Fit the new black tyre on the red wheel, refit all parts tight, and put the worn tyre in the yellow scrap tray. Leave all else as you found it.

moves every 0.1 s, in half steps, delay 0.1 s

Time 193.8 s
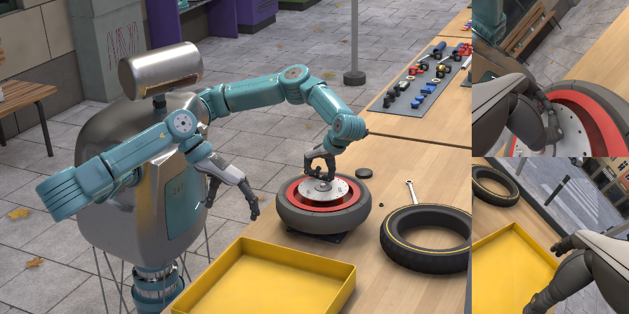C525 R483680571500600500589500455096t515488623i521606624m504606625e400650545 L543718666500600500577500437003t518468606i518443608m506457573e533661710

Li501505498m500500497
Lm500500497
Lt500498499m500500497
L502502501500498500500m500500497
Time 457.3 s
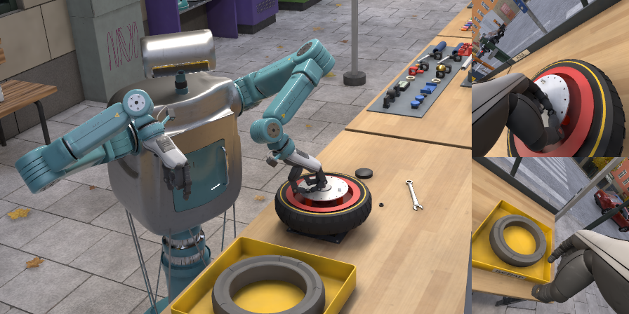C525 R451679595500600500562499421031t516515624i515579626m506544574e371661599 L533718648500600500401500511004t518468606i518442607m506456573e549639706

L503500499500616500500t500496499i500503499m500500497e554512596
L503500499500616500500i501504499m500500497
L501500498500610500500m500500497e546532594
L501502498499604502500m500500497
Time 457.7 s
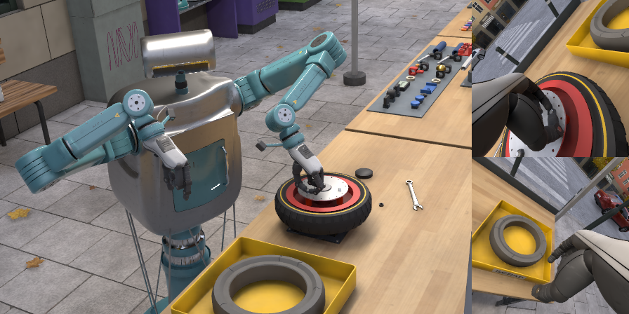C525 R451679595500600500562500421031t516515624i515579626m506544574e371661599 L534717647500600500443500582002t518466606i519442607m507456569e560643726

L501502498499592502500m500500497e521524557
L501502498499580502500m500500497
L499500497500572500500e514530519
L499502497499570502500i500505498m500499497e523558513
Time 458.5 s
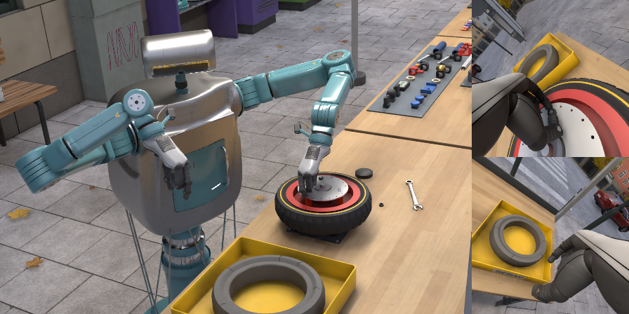C525 R451679595500600500562499421031t516515624i515579626m506544574e371661599 L533717646500600500556500583002t518466606i518442608m507455563e568665733

L498502499500608500500
L498502499500614500500
L497502501500616500500
L497502501500618500500e459500397
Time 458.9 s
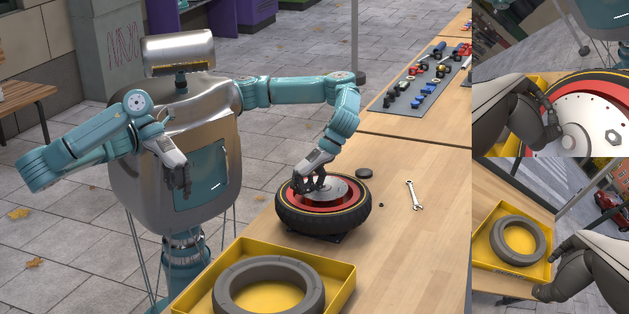C525 R451679595500600500562499421031t516515624i515579626m506544574e371661599 L533718646500600500598500519002t518466606i518442608m507455563e564673714

L498502504500618500500
L498502504499618497500e448488412
L498502504499618497500e445472422
L499500502499618497500e443442439
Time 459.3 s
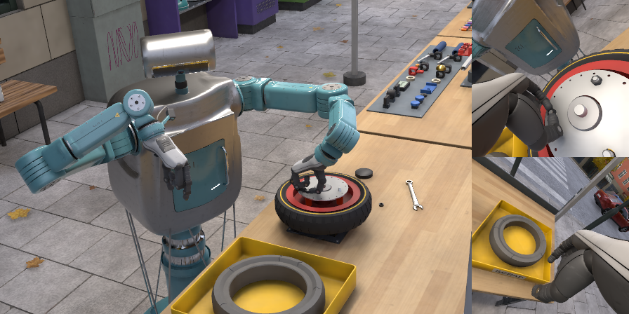C525 R451679595500600500562499421031t516515624i515579626m506544574e371661599 L532718647499600500578500438002t518466606i518442607m507455563e553670696

L501500503501602498500e448432458
L501500503501560498500
hold
hold
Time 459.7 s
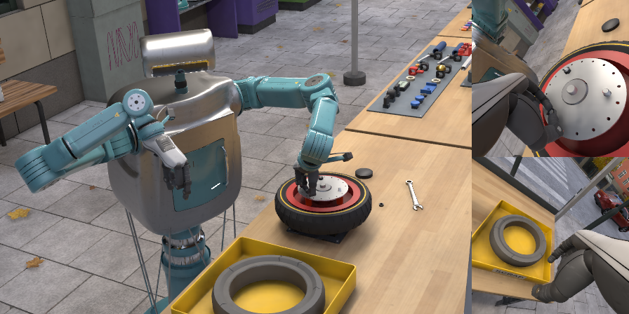C525 R451679595500600500562499421031t516515624i515579626m506544574e371661599 L532718647500600500530500405002t518466606i518443607m507455563e546661690

hold
L502502501500498500500t500498499i501503498
L502502501500488500500t500499500i500501500
L503502499498446499500t500501500i500499500e517498519
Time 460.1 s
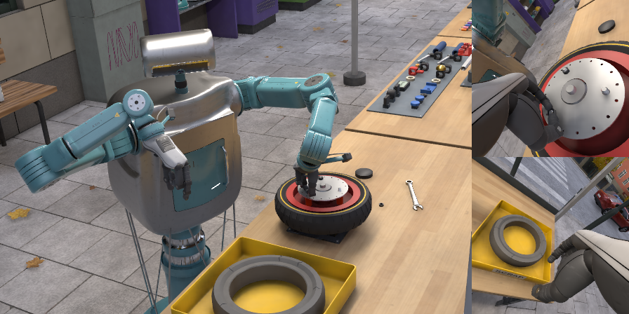C525 R451679595500600500562499421031t516515624i515579626m506544574e371661599 L532718647500600500534500406003t518466606i519442607m507455563e547662690

L501502498498404499500t500502500i500498500
L504500497500384500500t500503500i500498500e548502558
L504500497501380503500t500503500i499497500e552496575
L504498497499380502500t500503500i499497500
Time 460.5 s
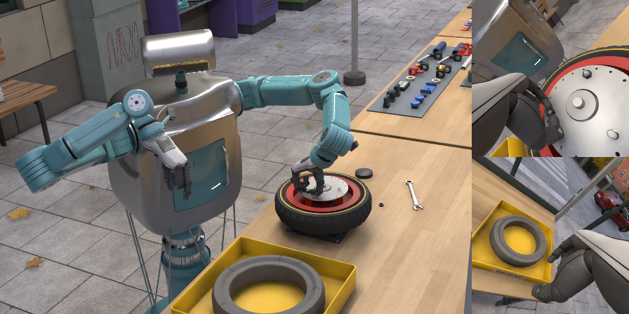C525 R451679595500600500562500421031t516515624i515579626m506544574e371661599 L533718647501600500590500456007t518470606i518439608m507455563e556661701

L503498499499380502500t500501500i499497500e548482600
L503500499499378502500m500501503e542488606
L503500499500380500500m500500506
L502498501497386501500i500499500m500500506
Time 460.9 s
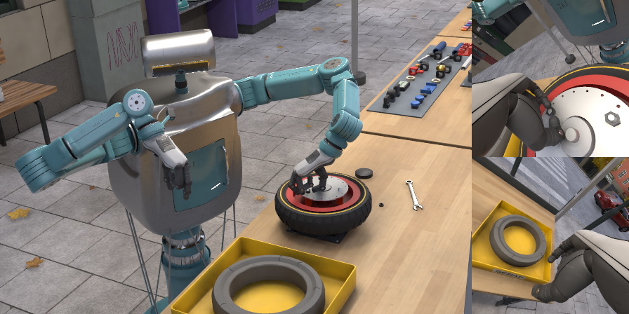C525 R451679595500600500562499421031t516515624i515579626m506544574e371661599 L533718646501600501591499542009t516470606i518436608m507456566e564658722

L502500505499392502500m500500505e499448572
L502502505499412502500m500501503
L501500503497434501500m500501502
L500500500497448501500m500500502e470434504
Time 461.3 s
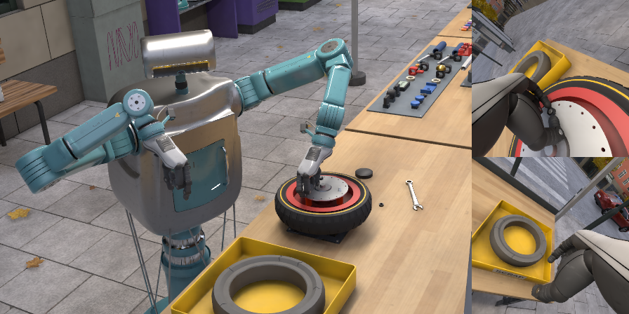C525 R451679595500600500562499421031t516515624i515579626m506544574e371661599 L534718647500600500547500588009t518470606i518436608m507457571e562646732

L500500500500452500500m500500503
L501500503500452500500e449420481
L501500503500452500500e459442484
L501500503502454501500e477472492
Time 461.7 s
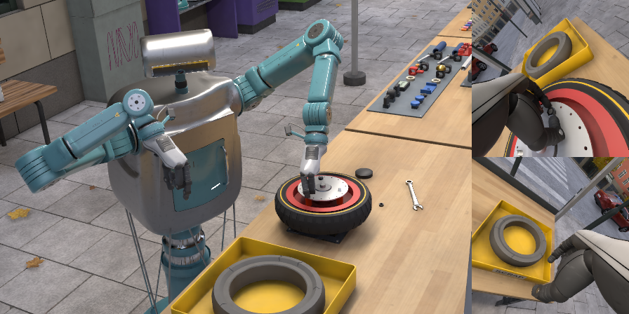C525 R451679595500600500562499421031t516515624i515579626m506544574e371661599 L534718647500600500514500599009t518470606i518436608m507457574e554631730

L501500503502454501500e497498496
L500500500500452500500e513518501
L501498498498452499500e520528497
L500500500498438499500e523540483
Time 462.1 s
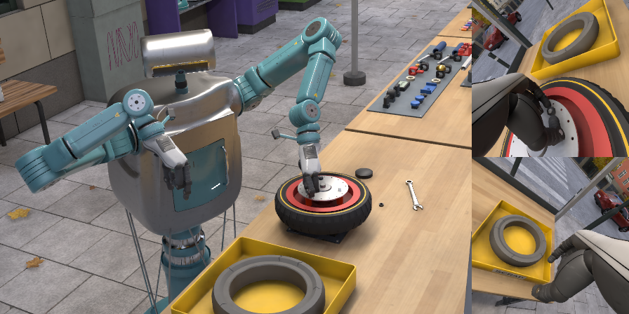C525 R451679595500600500562500421031t516515624i515579626m506544574e371661599 L534718647500600501480499598009t518470606i518436608m507457574e555634729

L500500500500412500500e519544458
L499500502499392502500
L499500502500382500500
L499498502501380498500
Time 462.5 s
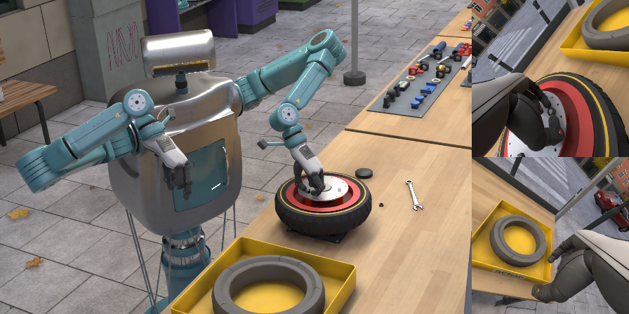C525 R451679595500600500562500421031t516515624i515579626m506544574e371661599 L534718647499600500419499559009t518470606i518436608m507457574e554638716

L496500503501380498500e440490403
L496502503501378498500
L496502503500378500500
L496500500500402500500e465518447
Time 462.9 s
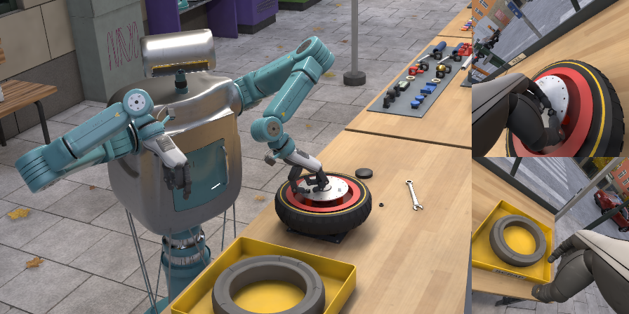C525 R451679595500600500561499421031t516515624i515579626m506544574e371661599 L533718648500600499406499465009t518470606i518436608m507457574e543639698

L498500499503450499500
hold
L502500501500498500500
hold
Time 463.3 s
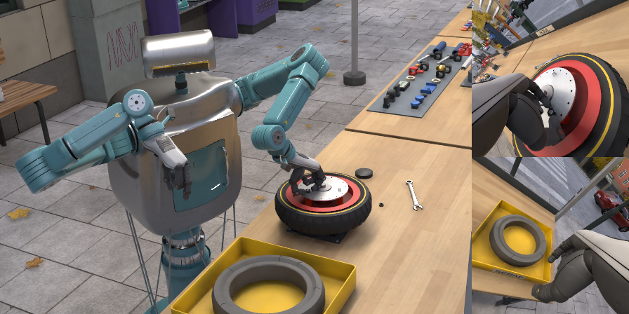C525 R451679595500600500562499421031t516515624i515579626m506544574e371661599 L533718648500600500412500453009t518470606i518436608m507457574e540640694

L500500500
L500500500500504500500t500495500i501505500
L500500500500506500500
L502500501500512500500i501505500
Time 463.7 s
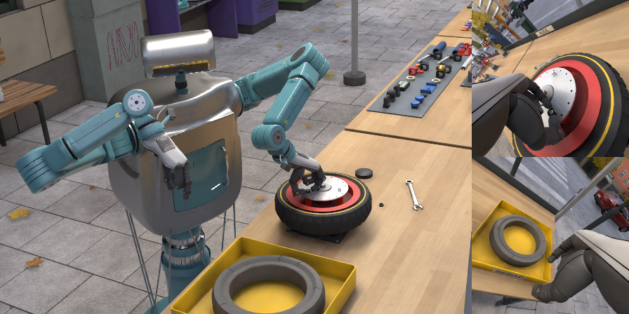C525 R451679595500600500562499421031t516515624i515579626m506544574e371661599 L533718648500600500411500455005t518468607i518439608m507457574e540640694

L502500501500522500500t500502500i500505500
L502500501499546502500t500501499i500501499
L504500500499580502500t500498498i500502498m500500498
L503500499500606500500t500496498i500502498m500500497e539482565
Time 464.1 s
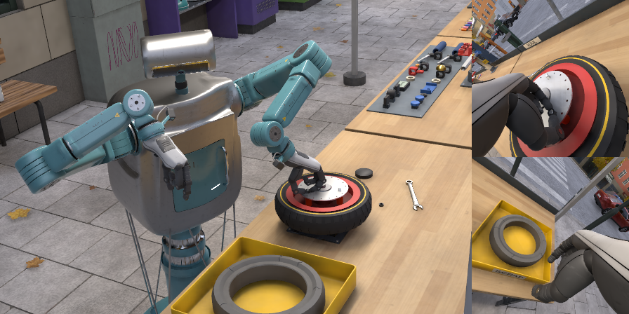C525 R451679595500600500562499421031t516515624i515579626m506544574e371661599 L533718648499600500401499488004t518469606i519442607m507457573e544639700

L503500499498614499500t500496499i500504499m500500497
L503500499500616500500t500496499m500500497e555506590
L504502497500616500500i501504499m500500497e557516600
L501502498499614502500m500500497
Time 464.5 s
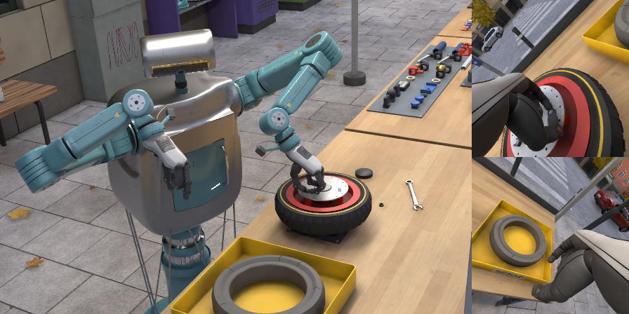C525 R451679595500600500562500421031t516515624i515579626m506544574e371661599 L534718647500600500426500567002t518467606i518443607m507457569e555639718

L501500498499608502500i501504498m500500497e542532589
L501502498500600500500m500500497
L498502499500588500500t500497499m500500497
L500502500501576503500
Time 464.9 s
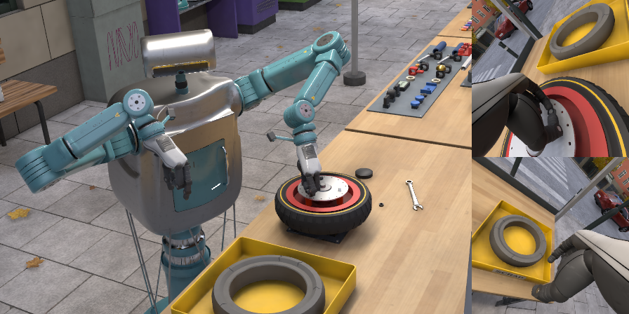C525 R451679595500600500562499421031t516515624i515579626m506544574e371661599 L534718647501600500490500600002t518466606i519442608m507457565e562645733

L501500498499570502500m500499498e517536519
L499500497499572502500e527572508
Re500498500 L499500497499574502500e530592499
L498500499499576502500e521590487
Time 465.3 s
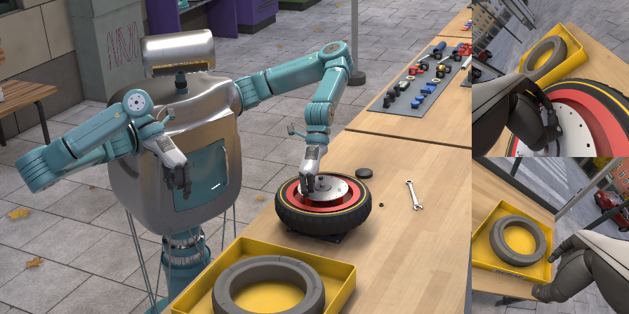C525 R451679595500600500562499421031t516515624i515579626m506544574e371661599 L534718646500600500542500591002t518466606i519442608m507456564e567658735

L498502499500586500500e510578465
L498502499501600498500
L497502501500612500500
L497500501500616500500
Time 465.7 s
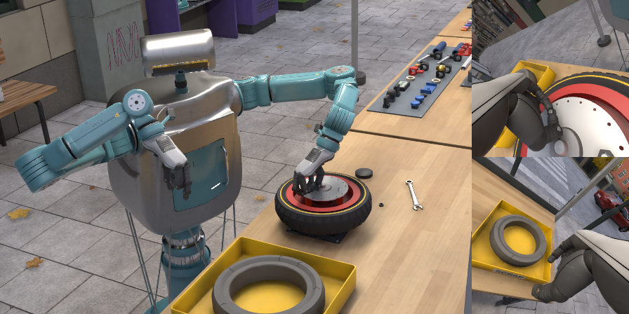C525 R451679595500600500561500421031t516515624i515579626m506544574e371661599 L533718646500600500591500541002t518466606i519442608m507456564e567670723

L497500501500618500500e465510398
L496502503498618499500e457494401
L498500504499618497500
L500500504499616497500e448488416
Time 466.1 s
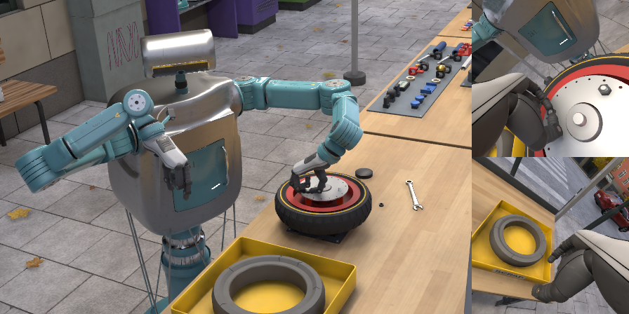C525 R451679595500600500562499421031t516515624i515579626m506544574e371661599 L532718646499600499591500458002t518466606i519442608m507456564e558671702

L498502504501616498500e444462428
L500500504501616498500e445444442
L501500503501588498500e461458467
L501500503501542498500
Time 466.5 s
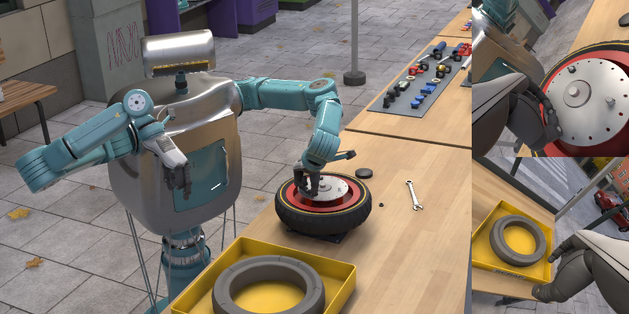C525 R451679595500600500562499421031t516515624i515579626m506544574e371661599 L532718647499600500535501406002t518466606i519443608m507456564e547663690

L502500501
L502500501
hold
L502500501498498499500t500499499i500502499
L502500501498496499500t500501500i500499500
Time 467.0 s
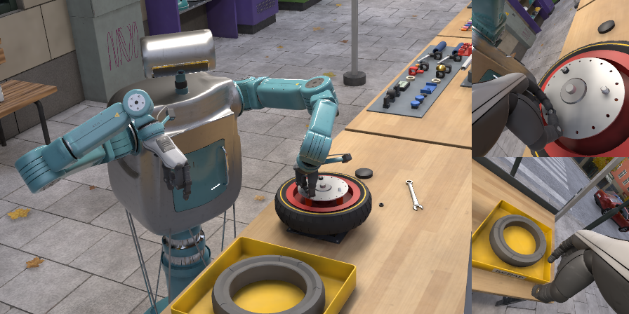C525 R451679595500600500562499421031t516515624i515579626m506544574e371661599 L532718647500600500531500405002t518466606i519443608m507456564e547663690

L502500501500466500500
L501500498499420502500t500502500i500498500e527504529
L502502496499388502500t500502500i500498500
L504500497500380500500t500504500i499497500e552498572
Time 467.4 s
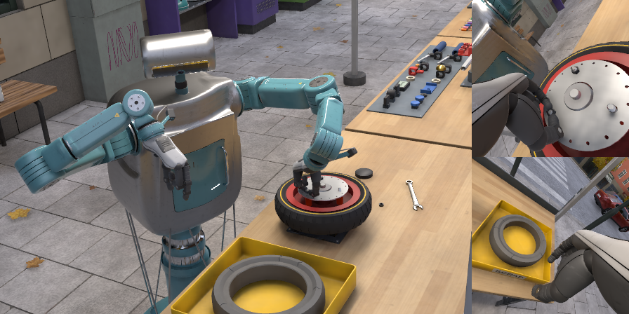C525 R451679595500600500562499421031t516515624i515579626m506544574e371661599 L532718647500600500572500431006t517468606i519440608m507456564e552664696

L503500499500380500500t500504500i499497500
L504500497499380502500t500502500i499497500e551486599
L503500499499378502500t500499500i500498500
L503500499499378502500e532470604
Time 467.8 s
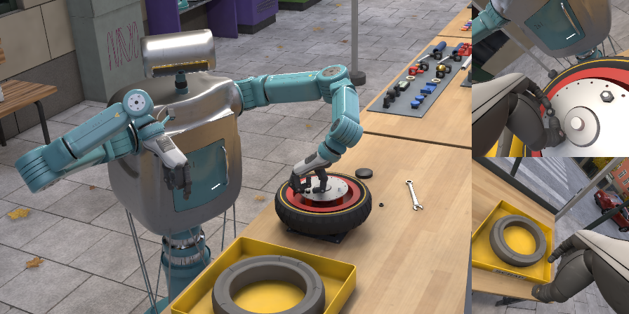C525 R451679595500600500562499421031t516515624i515579626m506544574e371661599 L533718646501600501599499512010t517471606i518437607m507456564e563661715

L503500499497384501500
L504500502497390501500
L503502506499402502500i500501500e490438559
L502502505499424502500t503503501
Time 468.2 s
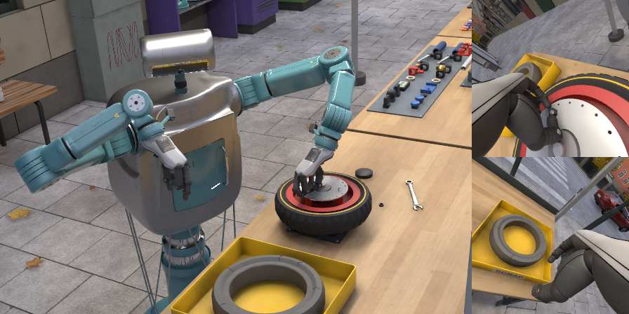C525 R451679595500600500562500421031t516515624i515579626m506544574e371661599 L534718646500600501560499580008t517469606i518437607m507456564e564651731

L499500502497442501500i500499500m500501503
L500500500500450500500t500501500m500500506
L502500501500450500500m500501507
L501500503500450500500t499500500m500500506e452430480
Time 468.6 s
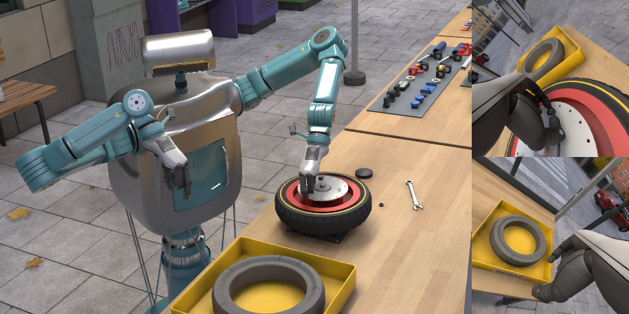C525 R451679595500600500562499421031t516515624i515579626m506544574e371661599 L534718647500600500524500597009t518471606i518436607m507456569e556635731

L498500504500452500500m500500504e470462488
L499500502502454501500m500500503e496496495
L503500499500454500500e512516500
L503500499499452502500e519528499
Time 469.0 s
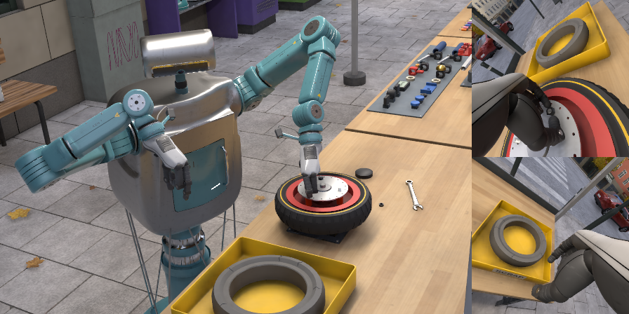C525 R451679595500600500562500421031t516515624i515579626m506544574e371661599 L534718647500600501490499600009t517471606i518436607m507457573e554632729

L500500500500442500500e523538488
L500500500500416500500e524548465
L499500502500394500500
L499500502500384500500
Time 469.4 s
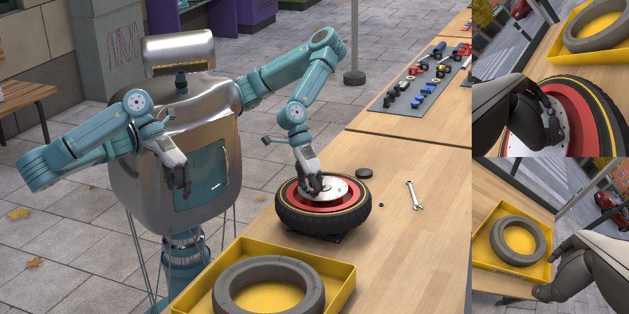C525 R451679595500600499562499421031t516515624i515579626m506544574e371661599 L534718648499600500437499578009t517470606i518436607m507457574e557639722

L499500502501380498500
L498500504501380498500
L498500504501380498500e442500411
L497500501501378498500
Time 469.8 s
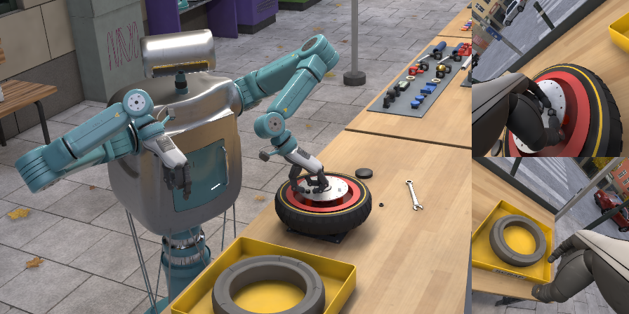C525 R451679595500600500561499421031t516515624i515579626m506544574e371661599 L533718648499600500400499501009t517471606i518436607m507457574e546638702

L496500500501394498500
L496500500500440500500
L500500500500480500500
hold
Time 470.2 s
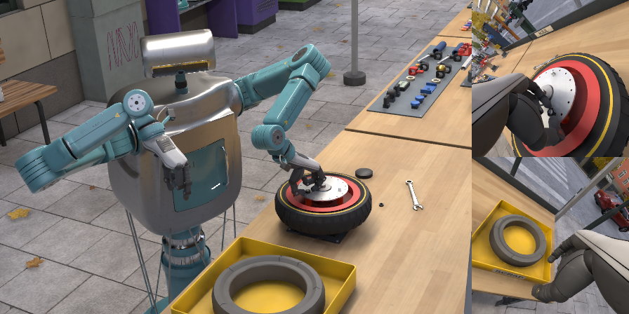C525 R451679595500600500562500421031t516515624i515579626m506544574e371661599 L533718648500600500412500453009t517471606i518436607m507457574e541641694

hold
L500502500500504500500t500496500i500503501
L502502501500510500500t500495500i500504501
L502500501500518500500i500505500
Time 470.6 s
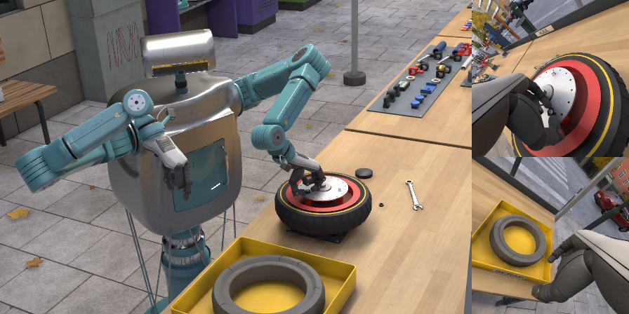C525 R451679595500600500562499421031t516515624i515579626m506544574e371661599 L533718648500600500410500456006t517468607i518438608m507457574e541641694

L502500501500532500500t500502500i500505500
L504500500500566500500i501505500e519482536
L504500500499598502500t500500499i500501499
L503502499500614500500t500496498i500501498m500500498e545486575
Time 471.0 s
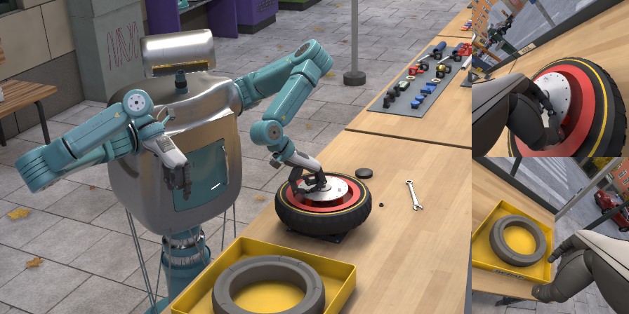C525 R451679595500600500562499421031t516515624i515579626m506544574e371661599 L534718648500600500400500500005t517470607i519443608m507457574e545638702

L501502498500616500500t501495498i501502498m500500497
L501500498500616500500t501495499i501503499m500500497
L501500498500616500500i500504499m500500497e556524602
L501500498500610500500t500497499i500504499m500500497
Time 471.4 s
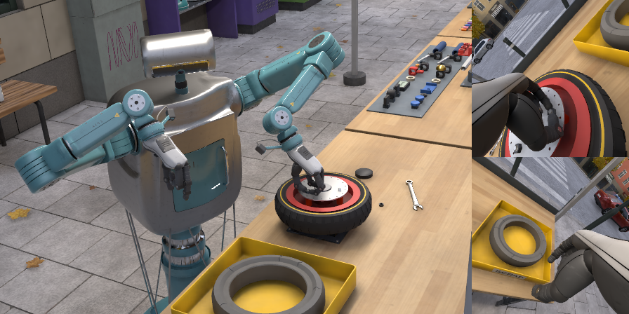C525 R451679595500600500562499421031t516515624i515579626m506544574e371661599 L534718648500600500435500576002t518466606i519442607m507457570e557641721

L499500497500604500500m500500497e531526576
L499502497499594502500m500500497
L498502499501580503500i501505498m500500497
L499500497502572501500
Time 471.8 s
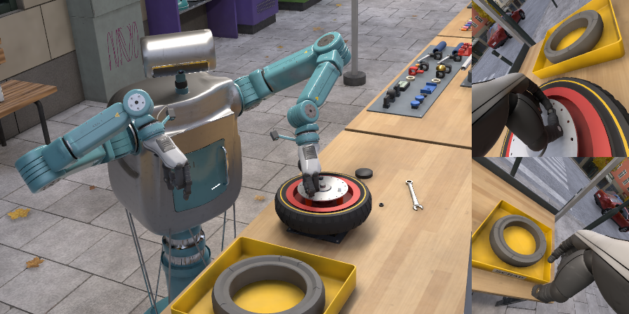C525 R451679595500600500562499421031t516515624i515579626m506544574e371661599 L534718647500600500499500600002t518466606i518442608m507456566e562645734

L499500497500570500500m500500497e525558514
L498502499499572502500m500499498e534594505
L500502500500576500500m500499498e525596491
L498502499501582498500m500499499e514582471
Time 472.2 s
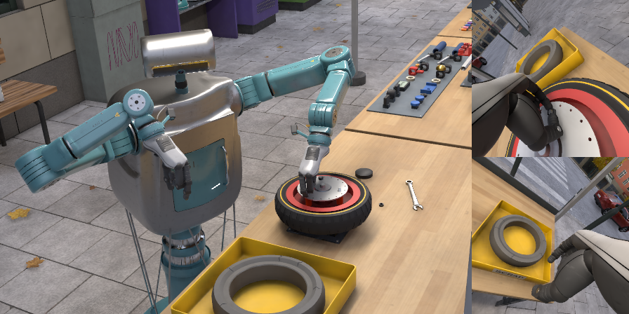C525 R451679595500600500562499421031t516515624i515579626m506544574e371661599 L534718646500600500549500587002t518466606i518442608m507456564e567661734

L497502501500596500500
L497502501500608500500
L497502501500614500500
L497502501500616500500
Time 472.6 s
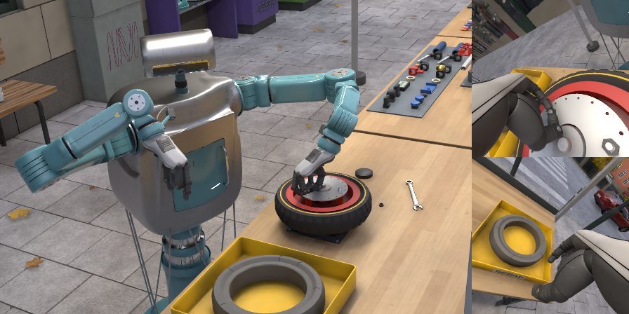C525 R451679595500600500562499421031t516515624i515579626m506544574e371661599 L533718646500600500595500530002t518466606i518442608m507455563e566671720

L496502503500618500500e460504395
L498502504499618497500e452488400
L498502504499618497500
L500502504499618497500e445474422
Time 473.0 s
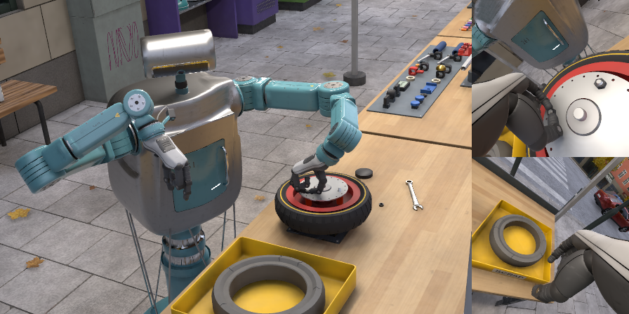C525 R451679595500600500561499421031t516515624i515579626m506544574e371661599 L532718646499600500585501447002t518466606i518443608m507455563e556672700

L500502504499618497500e444444437
L502502505500604496500e453446456
L503500504499560497500
hold
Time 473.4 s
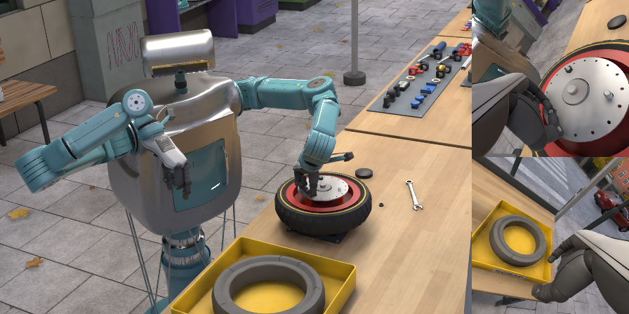C525 R451679595500600500562499421031t516515624i515579626m506544574e371661599 L532718647499600500532500405002t518466606i519443608m507455563e547663690

hold
L502502501501500498500
hold
hold
